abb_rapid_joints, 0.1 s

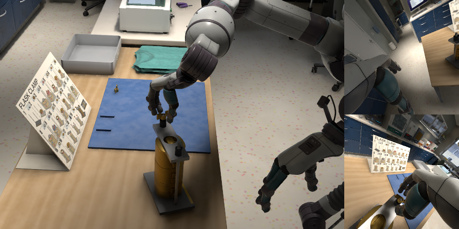R joints 137 10 -104 88 79 -103 124, 768 76 270, 1 -1 -100, 63 -77 1, 42, tips 21 26 153, 34 88 154, 9 89 155. L joints 82 111 -38 136 81 -72 58, 476 491 322, 1 0 -100, -92 -39 -1, 119, tips 22 14 152, 30 -130 154, 6 -130 154. Torso joints 438. Base. Camera 792 1243 1019, -4 -84 -54, -100 2 4
T_ROB_R: MoveAbsJ [137.4,9.7,-103.8,87.7,79.4,-102.9,123.7], vmax, fine, tool0;
T_ROB_R: g_MoveTo 41.6;
T_ROB_R: Set_thumb [21.1,26.3,153.1];
T_ROB_R: Set_index [34.2,87.7,154.2];
T_ROB_R: Set_middle [8.8,88.9,154.6];
T_ROB_L: MoveAbsJ [82.2,110.8,-38.1,135.9,80.7,-72.5,58.0], vmax, fine, tool0;
T_ROB_L: g_MoveTo 119.0;
T_ROB_L: Set_thumb [21.5,13.7,151.9];
T_ROB_L: Set_index [29.9,-129.6,153.6];
T_ROB_L: Set_middle [5.8,-130.1,154.5];
Set_torso [438.2];
Set_base [0.0,0.0,0.0];

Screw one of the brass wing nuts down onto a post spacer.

T_ROB_R: g_MoveTo 47.2;
T_ROB_R: Set_thumb [21.4,24.2,153.1];
T_ROB_R: Set_index [34.2,90.8,154.2];
T_ROB_R: Set_middle [8.9,91.5,154.6];
Set_base [0.2,-0.1,0.0];
